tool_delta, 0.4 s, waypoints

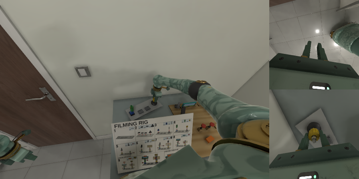R 180 599 541, 0 100 0, 17 0 -99, 35. L -584 627 124, 0 100 1, 96 0 -27, 22. Base. Camera 1526, 0 67 75, 100 0 0

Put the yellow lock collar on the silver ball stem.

R502498502501500559515 L501500500500499500500 B500500500
